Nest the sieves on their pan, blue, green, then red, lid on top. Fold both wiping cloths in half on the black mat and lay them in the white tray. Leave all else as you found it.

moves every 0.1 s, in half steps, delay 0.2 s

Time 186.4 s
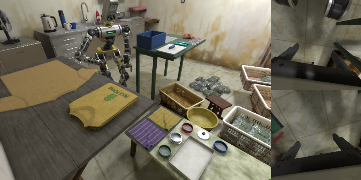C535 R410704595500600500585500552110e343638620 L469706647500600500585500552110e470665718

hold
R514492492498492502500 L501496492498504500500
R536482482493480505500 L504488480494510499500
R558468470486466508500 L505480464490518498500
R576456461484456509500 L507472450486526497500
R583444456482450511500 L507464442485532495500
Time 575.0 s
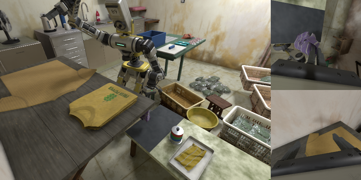C535 R360529494425546453446499584110e371545571 L516677463476596483422471444007e552655533

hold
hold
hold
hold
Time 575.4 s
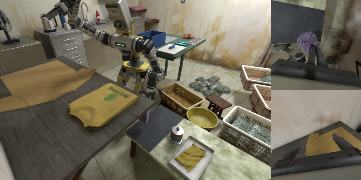C535 R360529494425546453446499584110e371545571 L516677463476596483422471444007e552655533

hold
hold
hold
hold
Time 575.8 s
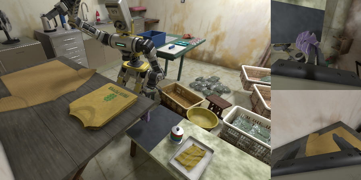C535 R360529494425546453446499584110e371545571 L516677463476596483422471444007e552655533

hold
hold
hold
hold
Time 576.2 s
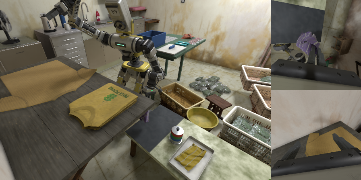C535 R360529494425546453446499584110e371545571 L516677463476596483422471444007e552655533

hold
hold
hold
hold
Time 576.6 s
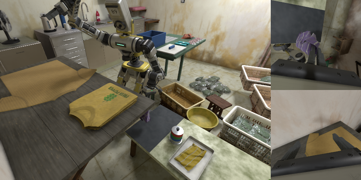C535 R360529494425546453446499584110e371545571 L516677463476596483422471444007e552655533

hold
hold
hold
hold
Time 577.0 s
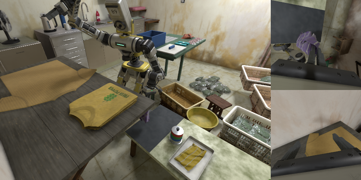C535 R360529494425546453446499584110e371545571 L516677463476596483422471444007e552655533

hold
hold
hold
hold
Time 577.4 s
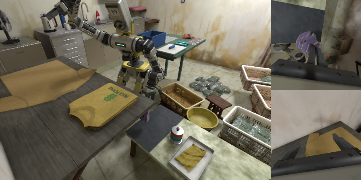C535 R360529494425546453446499584110e371545571 L516677463476596483422471444007e552655533

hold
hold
L510518510e519488520
L523538520500500498500e535478539
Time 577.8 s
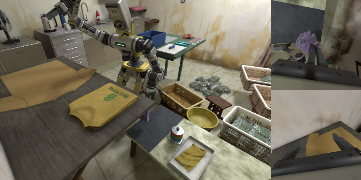C535 R360529494425546453446499584110e371545571 L516677463476596483422471444007e552655533

L535548531503500496500e531476553
L544548539503498494500
L552546546505498493500
L560544550505498493500
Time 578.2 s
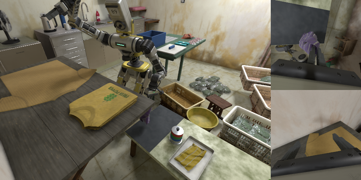C535 R360529494425546453446499584110e371545571 L521685468478596485422473444007e557652540

L563548546506498491500e508474556
L561552542506498491500
L560556538508496491500
L559560533506496489500
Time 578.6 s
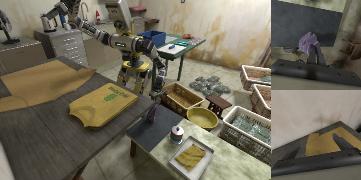C535 R360529495425546453446499584110e371545571 L533694477483598488421479442007e560646554

L558564527504498489500
L559564523502498488500e495494517
L559564521498498487500e491498515
L560564519496498487500e492498513
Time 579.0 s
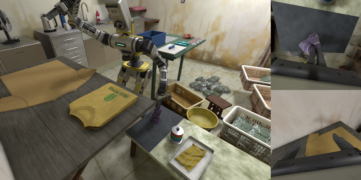C535 R360529494425546453446499584110e371545571 L547709485492599492421489440007e561642560

L562564518494498487500
L562562516494498487500
L562562516492498486500
L565560512490498486500
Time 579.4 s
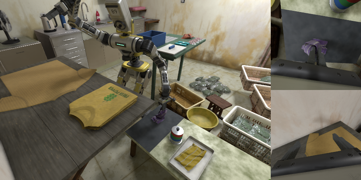C535 R360529494425546453446499584110e371545571 L561723489501599489421494438007e560642562

L565558512490498486500e489512494
L565556510491500484500
L561554511488500486500
L557550511488500488500
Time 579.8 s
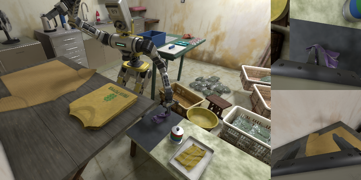C535 R360529494425546453446499584110e371545571 L575736492511598483422498438007e559643561

L547544509490500490500
L537534507491500492500
L522518504493500495500
hold
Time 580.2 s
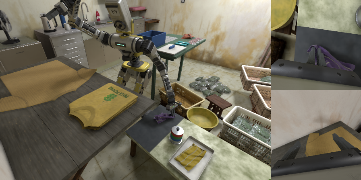C535 R360529494425546453446499584110e371545571 L585746494519595476422500438007e558645558

hold
hold
hold
hold
